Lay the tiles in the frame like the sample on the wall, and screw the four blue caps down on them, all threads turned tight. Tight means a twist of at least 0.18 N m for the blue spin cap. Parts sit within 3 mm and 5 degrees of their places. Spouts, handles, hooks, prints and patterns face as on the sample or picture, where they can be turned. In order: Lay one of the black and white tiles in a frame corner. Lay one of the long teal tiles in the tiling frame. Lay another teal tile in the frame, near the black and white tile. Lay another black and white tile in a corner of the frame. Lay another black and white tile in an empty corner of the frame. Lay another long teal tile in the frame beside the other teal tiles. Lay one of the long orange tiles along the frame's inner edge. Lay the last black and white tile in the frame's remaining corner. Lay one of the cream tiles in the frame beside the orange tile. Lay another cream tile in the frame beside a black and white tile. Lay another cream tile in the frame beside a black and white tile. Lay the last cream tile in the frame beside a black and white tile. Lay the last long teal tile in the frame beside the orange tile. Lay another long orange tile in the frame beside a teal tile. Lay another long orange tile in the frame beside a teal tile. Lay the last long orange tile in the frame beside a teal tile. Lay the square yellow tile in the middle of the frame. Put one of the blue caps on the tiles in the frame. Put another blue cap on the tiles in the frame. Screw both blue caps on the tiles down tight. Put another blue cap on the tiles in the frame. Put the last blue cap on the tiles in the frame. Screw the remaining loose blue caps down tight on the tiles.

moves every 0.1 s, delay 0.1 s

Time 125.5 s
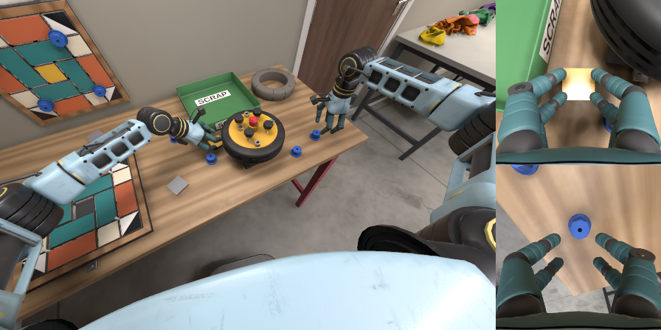C557 R569617364500600500494500600042t519471631i519529631m481529631r481471631e602556294 L465625356552576538558500419030t518523631i519477631m481476631r481524631e397576270 E486557

L472501487r500497500
L476501489
L482501492t500506500i500494500m500497500r500502500
L489501495t500507500i500492500m500494500r500505499
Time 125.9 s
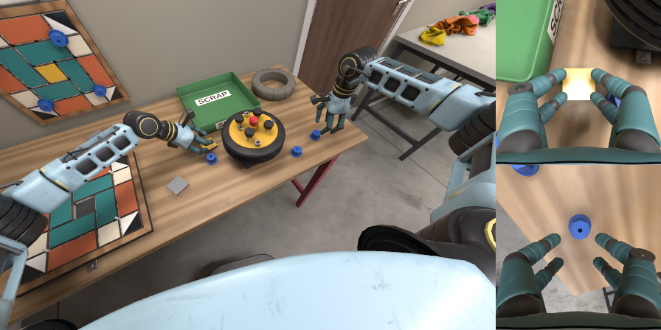C557 R569617364500600500494500600042t519471631i519529631m481529631r481471631e602556294 L458625353552576538559500419030t518523631i519477631m481477631r481525632e392576266 E486557

Li500493500m500492500r500506499e497497498
Lm500492500r500506499
Lm500495500r500505500
Lm500499500r500505500
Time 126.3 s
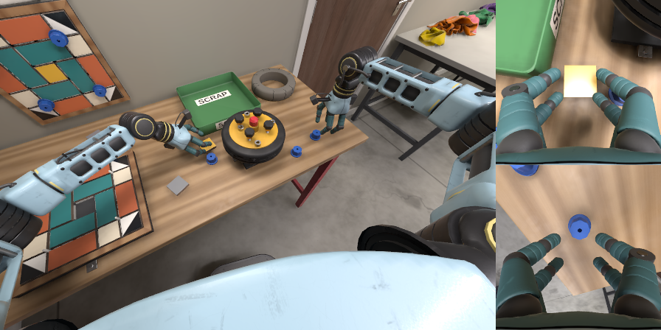C557 R570617364500600500494500600042t519471631i519529631m481529631r481471631e602556294 L456625353552576538558500419044t518530631i519470631m481470631r481529631e391576265 E486557

hold
L500500498
hold
hold
Lr500498501
